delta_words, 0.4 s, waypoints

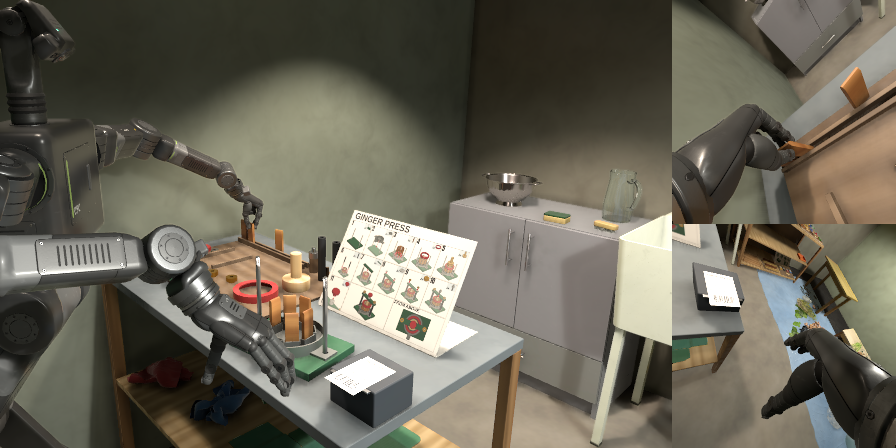R -127 443 704, 0 100 0, 100 0 -4, 96, tips 15 -12 123, 21 106 124, 4 106 125, -13 107 122, -28 104 102. L -294 547 1852, -9 99 11, -74 0 -67, 6, tips 15 -35 125, 24 -55 127, 6 -56 126, -10 -40 66, -21 -39 59. Base. Camera 1434, 0 28 96, 100 -1 0

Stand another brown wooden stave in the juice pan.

R right 0t500500500 L up 5 away 1 close 6t503476490i497511494m499509494r500500496l501500497 B500500500
